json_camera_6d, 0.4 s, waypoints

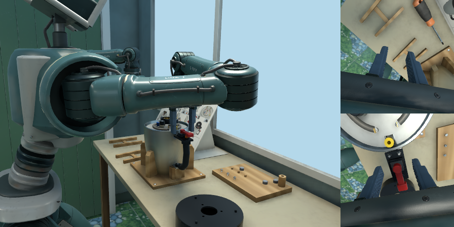R 39 48 896, -1 98 22, 89 -9 45, 54. L -167 -46 1241, -2 98 22, 89 11 -44, 34. Base. Camera 1207, 1 -98 -21
{"right": {"position": [0.039, 0.048, 0.896], "rotation": [-0.455, -0.198, 0.868, 0.890, -0.088, 0.447], "gripper": 0.054}, "left": {"position": [-0.167, -0.046, 1.241], "rotation": [0.452, -0.188, 0.872, 0.892, 0.112, -0.438], "gripper": 0.034}, "base": [0.000, 0.000, 0.000]}

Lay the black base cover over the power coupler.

{"right": {"position": [0.042, 0.030, 0.884], "rotation": [-0.455, -0.198, 0.868, 0.890, -0.088, 0.447], "gripper": 0.054}, "left": {"position": [-0.167, -0.046, 1.241], "rotation": [0.452, -0.188, 0.872, 0.892, 0.112, -0.438], "gripper": 0.034}, "base": [0.000, 0.000, 0.000]}
